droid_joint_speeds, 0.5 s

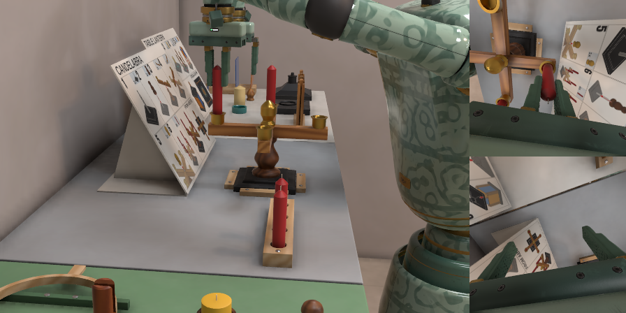R joints 129 62 -96 102 -121 125 -73, 517 -340 202, 0 0 -100, -94 34 0, 110. L joints 124 -3 -89 56 -119 124 85, 589 -31 224, 0 0 -100, 93 -37 0, 20. Torso joints 171. Base. Camera 732 1191 432, -14 -95 -29, -99 14 1

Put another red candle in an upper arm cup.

[0.00, 0.00, 0.00, 0.00, 0.00, 0.00, 0.00, 0.00, -0.04, 0.02, 0.00, 0.05, -0.01, -0.04, 0.05, 1.00, 0.000, 0.000, 0.000, 0.000]
